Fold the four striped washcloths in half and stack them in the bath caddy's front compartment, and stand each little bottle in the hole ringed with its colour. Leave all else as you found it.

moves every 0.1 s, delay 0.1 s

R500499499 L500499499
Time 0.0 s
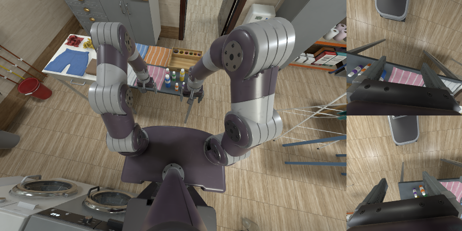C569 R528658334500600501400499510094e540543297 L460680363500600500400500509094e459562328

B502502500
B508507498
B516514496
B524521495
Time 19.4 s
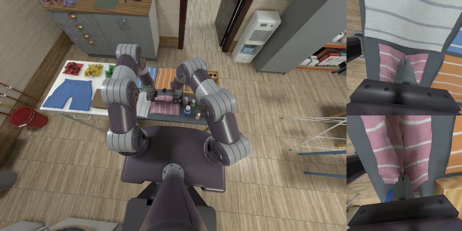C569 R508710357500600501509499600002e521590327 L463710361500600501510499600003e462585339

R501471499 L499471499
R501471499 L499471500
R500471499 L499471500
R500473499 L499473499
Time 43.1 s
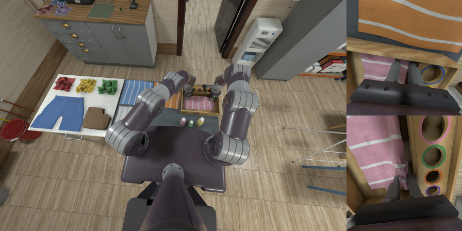C569 R582720372500600500509500600026e571605334 L531722375500600500509499600026e502616334

hold
R499498499500500500496 L499501499500500500496
hold
L499499500
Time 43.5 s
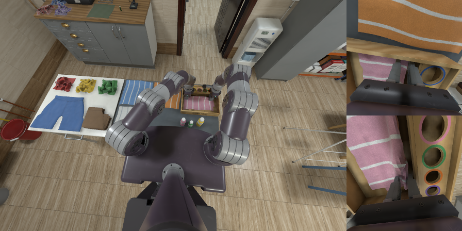C569 R582720372500600500509500600022e571604334 L531722375500600500509500600022e502617333

R499499499
R499499499500500500496 L499499499500500500496
L499499499
R499498500
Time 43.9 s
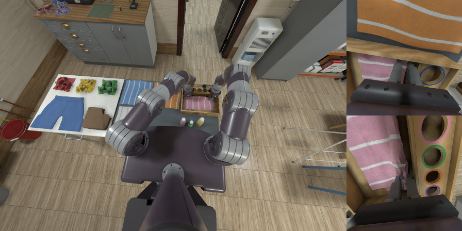C569 R582720372500600500509500600018e571604334 L531722375500600500509500600018e502617333

hold
R499499499500500500496 L499499499500500500495
R499499499
L499499500
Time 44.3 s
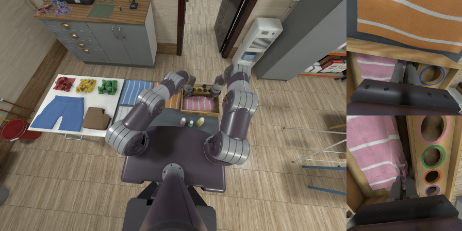C569 R582720372500600500509500600014e571604334 L531722375500600500509500600013e502617333

hold
R499499499500500500494 L499499499500500500495
L499498499
R499499500500500500503
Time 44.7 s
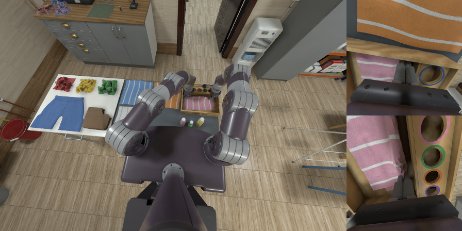C569 R582720372500600500509500600005e571604334 L531722375500600500509500600006e502618333

L499499500
hold
hold
R499498499501500499495 L499499499500500500495
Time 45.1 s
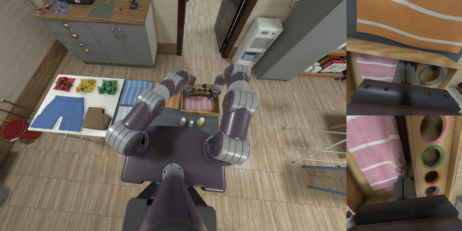C569 R582720372499600500509500600007e571605334 L531722376500600500509500600006e502618333

hold
R499499499500500500500
hold
hold
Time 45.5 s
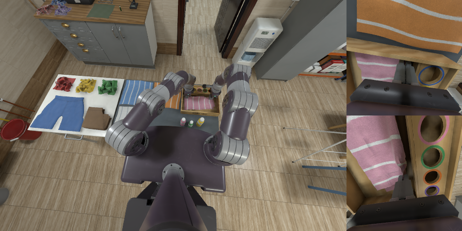C569 R582720372500600500509500600003e571604334 L531722376500600500509500600006e502618333

hold
L498502499
hold
hold
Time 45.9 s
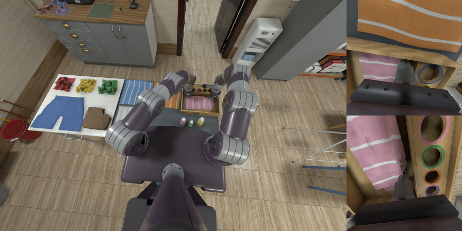C569 R582720373500600500509500600003e571605335 L531721376500600500509500600002e502617334

hold
R499497498 L498499498
R499495498 L498496498
R499492497 L499492497
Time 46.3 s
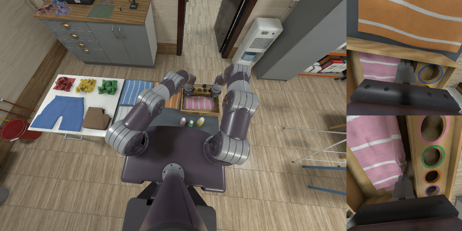C569 R582719372500600500509500600003e571604334 L531721376500600500509500600002e502617334

R499489495 L499488495
R499487493 L499485495
R498487492 L499483494
R498485491 L499481492
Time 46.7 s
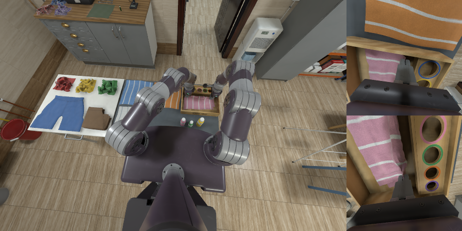C569 R581715370500600500509500600003e571599333 L531716374500600500509500600002e502611333

R498481489 L498479489
R498478485 L498477486
R498476483 L498475483
R498475482 L497474482
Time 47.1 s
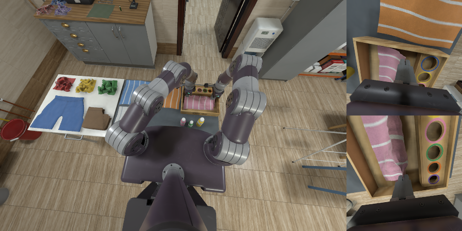C569 R581706365500600501509499600003e571590331 L531707369500600500508500600002e502600331

R498477483 L497476483
R498482487 L498482487
R498488491 L499489491
R499494495 L499495495
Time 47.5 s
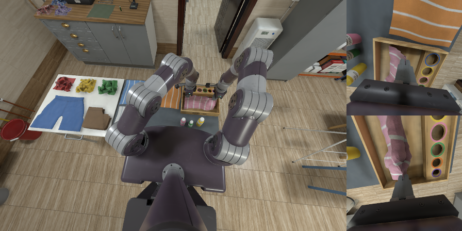C569 R581698359500600501509499600003e571580327 L530698364500600500509500600002e502588328

hold
hold
hold
R498499499
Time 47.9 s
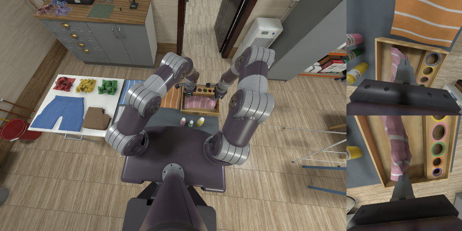C569 R581697358500600500509500600003e571578326 L530697363500600500509500600002e502587327

hold
R499498499 L499497499
R499494498 L499493498
R499488497 L498489497
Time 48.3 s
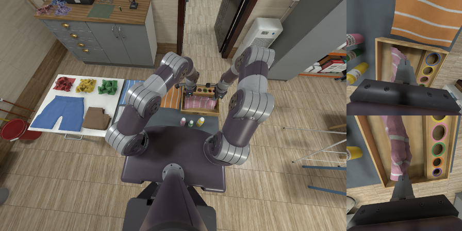C569 R580697358500600500509500600003e570578326 L530696363500600500509500600002e502586327

R499482495 L498482495
R500477493 L498477493
R499475491 L498475491
R499476490 L498477490
